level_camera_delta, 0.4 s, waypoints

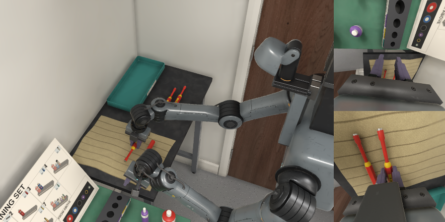R -128 1411 1080, -15 99 6, -90 -16 40, 19. L -125 1317 815, -34 93 15, -85 -37 37, 33. Base. Camera 2292, 0 74 67, 100 0 0

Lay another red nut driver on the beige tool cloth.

R497524503497499495481 L501501501500500500500 B500500500
